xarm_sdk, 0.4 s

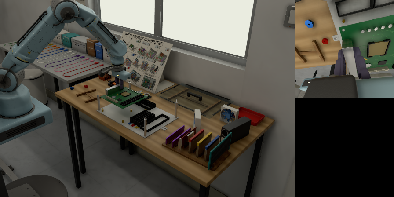R 511 -221 112, -1 0 -100, -1 -100 0, 18. Base. Camera -374 -1260 742, 65 61 -46, 68 -73 0
arm.set_servo_cartesian([510.9, -221.0, 111.6, -179.8, 0.5, -0.5])
arm.set_gripper_position(215)
base.move(0.0, 0.0, 0.0)

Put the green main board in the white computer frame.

arm.set_servo_cartesian([510.4, -220.2, 102.1, -180.1, 0.7, -0.5])
arm.set_gripper_position(0)
